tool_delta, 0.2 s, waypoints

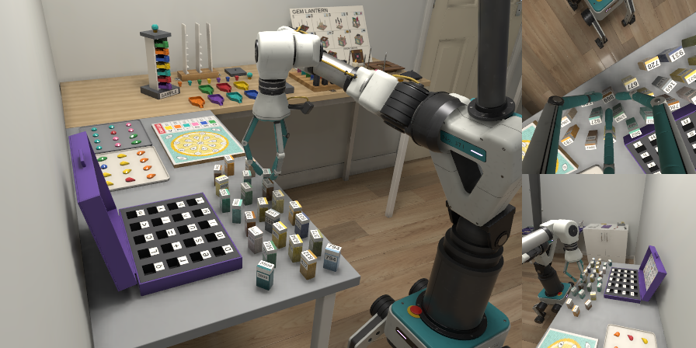R 34 514 924, 1 100 0, -62 1 -79, 30, tips 0 -21 199, 18 10 199, -18 10 200. Base. Camera 594, 1 49 87, 100 -3 0

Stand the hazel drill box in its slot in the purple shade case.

R501499528500500499499t500501500i499500500m501500500 B500500500
